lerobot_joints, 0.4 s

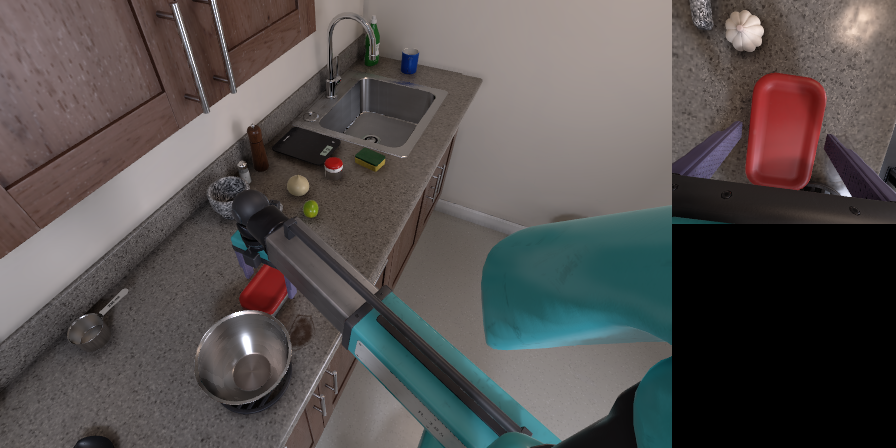R joints -72 95 191 0 -95 71, 273 673 70, 0 0 -100, 1 -100 0, 120. Torso joints 671. Camera -113 264 875, 59 33 -74, 47 -88 -2
{"j1.pos": -71.7, "j2.pos": 95.0, "j3.pos": 191.4, "j4.pos": -0.1, "j5.pos": -94.9, "j6.pos": 71.3, "grip.pos": 94, "t1.pos": 671.3}

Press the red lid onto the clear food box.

{"j1.pos": -71.7, "j2.pos": 99.9, "j3.pos": 199.9, "j4.pos": -0.1, "j5.pos": -99.8, "j6.pos": 71.3, "grip.pos": 94, "t1.pos": 671.3}
